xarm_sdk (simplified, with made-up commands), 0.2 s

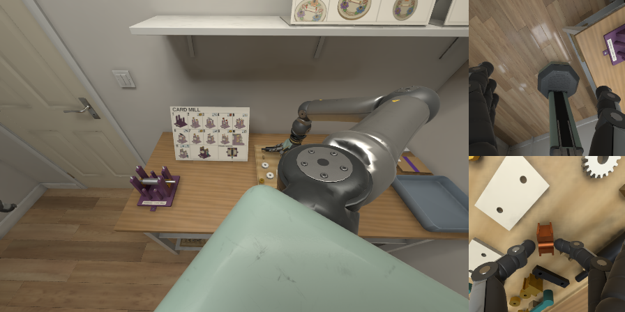R 196 -685 51, 3 -1 -100, 98 -20 3, 24, tips 0 -24 144, 23 101 131, 0 17 144, -23 101 130. L 594 191 373, 0 0 -100, 0 -100 0, 126, tips 0 76 145, 23 -74 147, 0 -74 147, -23 -74 147. Base. Head -54 48. Camera 100 -66 704, 39 -54 -75, -81 -59 0
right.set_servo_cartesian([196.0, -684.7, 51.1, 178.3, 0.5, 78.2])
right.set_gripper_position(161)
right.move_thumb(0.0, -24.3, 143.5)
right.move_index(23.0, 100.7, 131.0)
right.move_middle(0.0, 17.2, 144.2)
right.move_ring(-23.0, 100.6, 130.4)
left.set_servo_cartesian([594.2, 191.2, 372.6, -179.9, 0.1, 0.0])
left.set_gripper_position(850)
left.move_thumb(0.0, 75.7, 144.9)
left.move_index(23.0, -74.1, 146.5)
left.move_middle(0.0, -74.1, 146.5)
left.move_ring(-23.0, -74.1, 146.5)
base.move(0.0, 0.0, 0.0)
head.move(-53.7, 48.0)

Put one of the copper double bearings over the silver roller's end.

right.set_servo_cartesian([196.0, -685.4, 42.7, 178.1, 0.6, 78.1])
right.set_gripper_position(228)
right.move_thumb(0.0, -26.5, 144.9)
right.move_index(23.0, 102.3, 129.0)
right.move_middle(0.0, 24.9, 146.7)
right.move_ring(-23.0, 103.1, 129.3)
left.set_servo_cartesian([594.3, 191.3, 372.5, -180.0, 0.1, 0.0])
base.move(-0.1, 0.0, 0.0)
